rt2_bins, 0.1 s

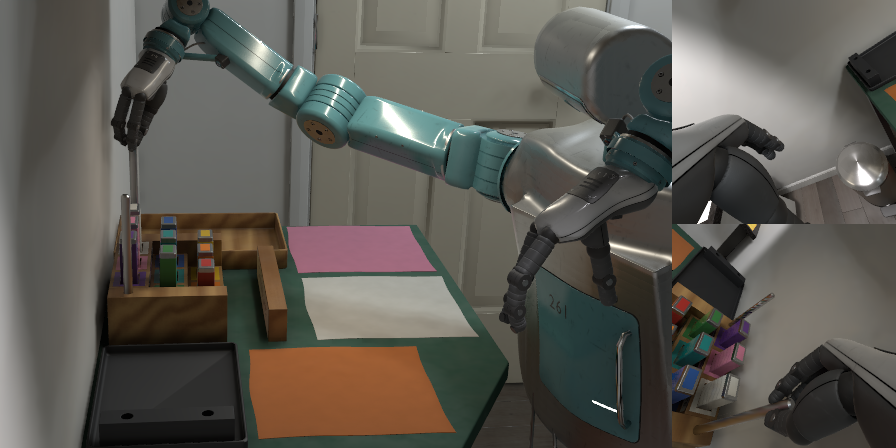R 598 -563 1033, 21 -12 -97, 72 69 7, 2, tips 15 37 124, 22 58 125, 4 51 124. L 418 221 1043, 0 0 -100, -100 0 0, 96, tips 15 12 123, 21 -106 124, 4 -106 125. Base. Camera 1034 893 1416, -45 -83 -32, -88 47 4

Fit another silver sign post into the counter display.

0 128 128 126 128 128 128 255 128 128 128 128 128 128 128 128 128 128 128 128 128 128 128 0 128 128 128 128 128 128 128 128 128 128 128 128
